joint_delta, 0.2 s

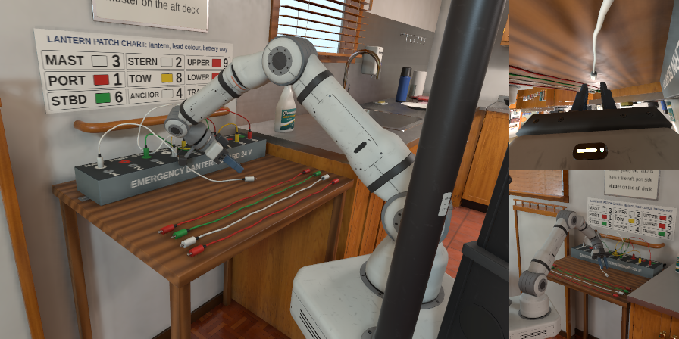R joints -37 44 81 -36 92 -39, 553 206 50, -5 -77 -64, 100 -6 0, 22. Torso joints 382. Base. Camera -376 521 392, 87 -35 -33, -35 -93 6

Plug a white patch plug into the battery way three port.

R521499520505487517500 B500500500
